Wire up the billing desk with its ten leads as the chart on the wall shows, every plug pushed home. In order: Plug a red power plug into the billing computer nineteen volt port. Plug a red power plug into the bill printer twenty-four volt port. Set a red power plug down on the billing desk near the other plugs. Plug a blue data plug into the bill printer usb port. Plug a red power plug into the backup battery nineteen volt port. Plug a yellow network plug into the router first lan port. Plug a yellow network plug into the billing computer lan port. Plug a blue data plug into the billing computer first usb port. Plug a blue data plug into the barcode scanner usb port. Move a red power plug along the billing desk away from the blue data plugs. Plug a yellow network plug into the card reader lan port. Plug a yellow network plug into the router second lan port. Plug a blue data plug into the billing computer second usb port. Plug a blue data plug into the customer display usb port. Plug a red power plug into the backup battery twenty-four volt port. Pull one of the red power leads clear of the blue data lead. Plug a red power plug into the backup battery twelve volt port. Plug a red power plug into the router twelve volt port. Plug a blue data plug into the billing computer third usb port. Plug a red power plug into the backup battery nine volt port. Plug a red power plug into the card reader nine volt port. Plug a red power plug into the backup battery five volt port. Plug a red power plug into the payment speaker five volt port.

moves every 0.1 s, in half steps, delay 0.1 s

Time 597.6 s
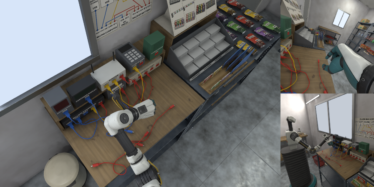C560 R521725369523587544587461530011t515528624i515564625m506543574r490540566l479539559e521741285

R464512477466480497500
R464514477467482495500
R464518479467482493500
R464522479467480491500
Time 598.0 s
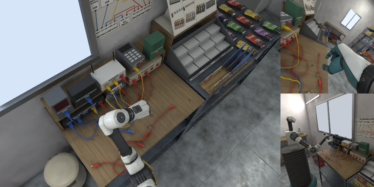C560 R514728364521594526581469550012t515528624i516565625m506543574r490540566l479539560e514740285

R468524481467478489500
R470526483469478489500
R472524485471480487500
R472526485471480487500
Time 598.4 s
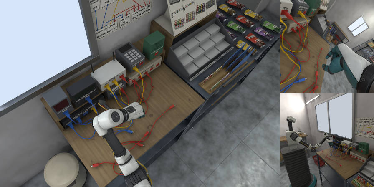C560 R506734359527596504569478569012t515528624i516565625m506543574r490540566l479539560e507739283

R475526486472478485500
R477528486472478483500
R481530488474478480500
R481530490476476480500
